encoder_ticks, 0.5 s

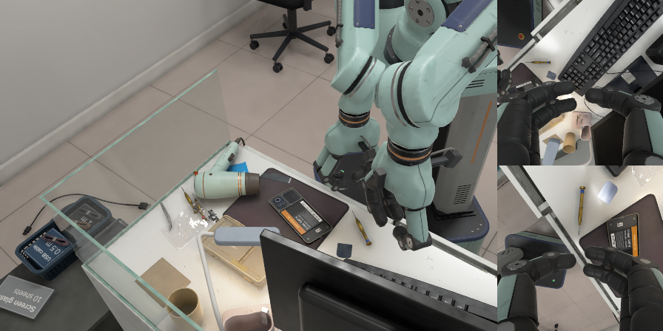R joints -68 81 3 65 -31 61 53, 287 424 85, 3 2 -100, 99 17 3, 11, tips 0 -18 158, 15 16 160, -15 16 160. L joints 122 24 77 110 -63 65 -122, 270 664 223, 1 0 -100, -20 98 0, 13, tips 0 19 159, 15 -17 160, -15 -16 160. Torso joints 534. Camera 476 1134 886, 3 -71 -71, -99 7 -11
1275,2971,2085,2784,1698,2744,2650,11,0,-18,158,15,16,160,-15,16,160,3435,2320,2923,3300,1335,2790,661,13,0,19,159,15,-17,160,-15,-16,160,534

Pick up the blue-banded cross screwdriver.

1263,3037,2087,2663,1690,2826,2613,11,0,-18,158,15,17,160,-15,17,160,3433,2319,2920,3294,1338,2796,666,13,0,19,159,15,-17,160,-15,-17,160,534
